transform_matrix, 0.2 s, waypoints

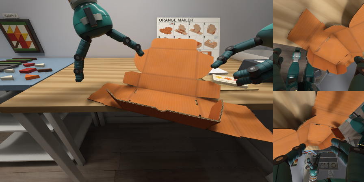R 434 -234 914, 3 71 -70, -100 1 -3, 66, tips 0 -42 146, 12 41 147, -12 41 146. L 478 71 904, -9 -32 -94, 33 -90 27, 126, tips 0 95 131, 12 -95 134, -12 -94 134. Base. Head 0 32. Camera 194 0 999, 85 0 -53, 0 -100 0
right matrix: 0.012 -1.000 0.027 0.434 -0.700 0.011 0.714 -0.234 -0.714 -0.028 -0.700 0.914; gripper: 0.066; thumb: 0.000 -0.042 0.146; index: 0.012 0.041 0.147; middle: -0.012 0.041 0.146
left matrix: 0.940 0.331 -0.088 0.478 0.289 -0.904 -0.316 0.071 -0.184 0.271 -0.945 0.904; gripper: 0.126; thumb: 0.000 0.095 0.131; index: 0.012 -0.095 0.134; middle: -0.012 -0.094 0.134
base: 0.000 0.000 0.000
head: -0.001 0.557

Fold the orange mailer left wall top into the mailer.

right matrix: 0.012 -1.000 0.027 0.433 -0.700 0.011 0.714 -0.233 -0.714 -0.028 -0.700 0.914; middle: -0.012 0.041 0.147
left matrix: 0.983 -0.162 0.087 0.478 -0.151 -0.981 -0.119 0.021 0.105 0.103 -0.989 0.904; thumb: 0.000 0.095 0.132
